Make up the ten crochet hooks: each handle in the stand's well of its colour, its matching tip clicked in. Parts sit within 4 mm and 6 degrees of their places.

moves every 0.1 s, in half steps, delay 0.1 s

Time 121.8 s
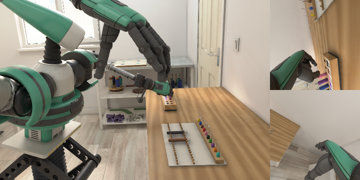C516 R497521354500600500597499475096t515488623i521606624m504606625r487607622l472604602e398511359 L541607583539556573413497549008t515469624i516437626m506456573r490460566l479461559e432552600

L499488416481520529500
L501492422481520529500
L501494428481520527500
L502494430481520527500
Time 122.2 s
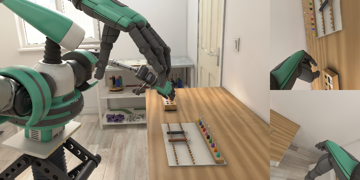C516 R497522354500600500597500475096t515488623i521606624m504606625r487607622l472604602e398511359 L541606565536573558423487563008t515469624i516437626m506456574r490460566l479462559e437550600

L502496432479518528500
L503496435479518528500
L502496437481520529500
L502494437481520529500
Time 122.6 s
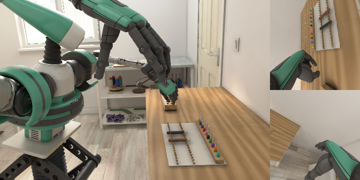C516 R497522354500600500597499475096t515488623i521606624m504606625r487607622l472604602e398511359 L541606550526586543436482575008t515469624i516437626m506456574r490460566l479462559e447551599

L503496439481520527500
L503496439481520527500
L503496439481518529500
L503498439481518529500
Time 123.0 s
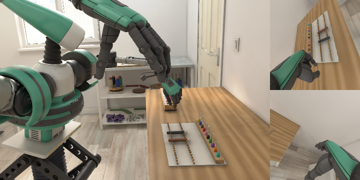C516 R497522354500600500597499475096t515488623i521606624m504606625r487607622l472604602e398511359 L541605536513595527452482586008t515469624i516437626m506456574r490460566l479462559e458552596

L504498437481520527500
L504498437481520527500e561500467
L503498435481520527500
L505496436481518527500
